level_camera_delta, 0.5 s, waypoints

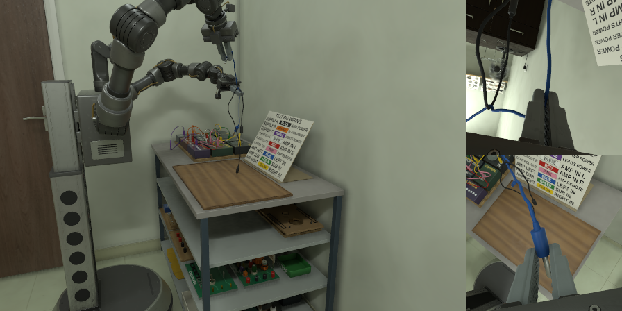R -22 -35 1221, 22 80 55, 92 1 -39, 14. L 31 121 1588, 56 40 -73, 80 -1 61, 3. Base. Camera 501, 0 26 97, 100 0 0

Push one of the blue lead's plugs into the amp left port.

R499549497489507505487 L470669405526498518497 B500500500
